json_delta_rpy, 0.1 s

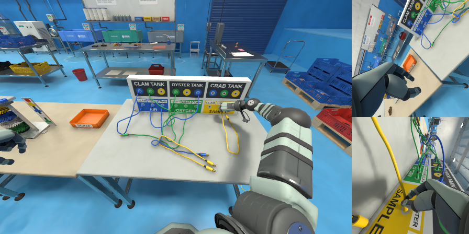R 547 -594 880, 63 -29 -72, 50 86 9, 0, tips 15 32 105, 14 47 106, 5 38 53, -8 37 47. L 473 278 1079, 9 19 -98, -91 42 0, 10, tips 12 -23 104, 13 -55 105, 5 -37 63, -8 -34 55. Base. Head -27 41. Camera 124 -37 1370, 67 -34 -66, -45 -89 0

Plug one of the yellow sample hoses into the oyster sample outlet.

{"right": {"position": {"x": 1.8, "y": -1.1, "z": -0.1}}}
